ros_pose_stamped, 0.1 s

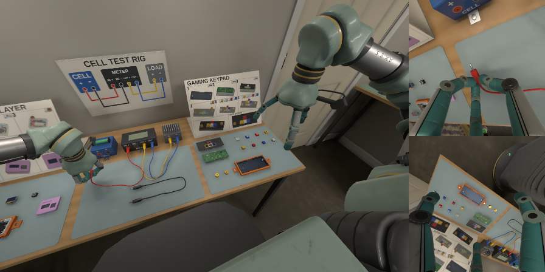R 335 -381 284, 0 0 -100, 0 100 0, 142, tips 0 -82 147, 71 41 147, -71 41 147. L 556 278 59, 16 19 -97, 12 -98 -18, 4, tips 0 12 145, 5 -7 144, -6 -7 144. Base. Camera 101 -31 590, 65 -26 -71, -37 -93 0
right_pose: {position: {x: 0.3351, y: -0.3811, z: 0.2844}, orientation: {x: 0.000, y: -1.000, z: -0.001, w: 0.001}}
right_gripper: {position: 0.1421}
right_thumb: {thumb_x: 0.0000, thumb_y: -0.0818, thumb_z: 0.1467}
right_index: {index_x: 0.0707, index_y: 0.0408, index_z: 0.1467}
right_middle: {middle_x: -0.0707, middle_y: 0.0408, middle_z: 0.1467}
left_pose: {position: {x: 0.5558, y: 0.2776, z: 0.0590}, orientation: {x: -0.991, y: -0.055, z: -0.084, w: 0.094}}
left_gripper: {position: 0.0044}
left_thumb: {thumb_x: 0.0000, thumb_y: 0.0125, thumb_z: 0.1454}
left_index: {index_x: 0.0050, index_y: -0.0073, index_z: 0.1438}
left_middle: {middle_x: -0.0063, middle_y: -0.0068, middle_z: 0.1439}
base: {forward: 0.0000, left: 0.0000, turn_left: 0.000}

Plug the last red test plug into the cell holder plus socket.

right_pose: {position: {x: 0.3352, y: -0.3813, z: 0.2843}, orientation: {x: 0.000, y: -1.000, z: -0.001, w: 0.002}}
left_pose: {position: {x: 0.5575, y: 0.2771, z: 0.0577}, orientation: {x: -0.991, y: -0.023, z: -0.088, w: 0.098}}
left_gripper: {position: 0.0083}
left_thumb: {thumb_x: 0.0000, thumb_y: -0.0069, thumb_z: 0.1342}
left_index: {index_x: -0.0132, index_y: 0.0074, index_z: 0.1280}
left_middle: {middle_x: 0.0125, middle_y: 0.0073, middle_z: 0.1289}
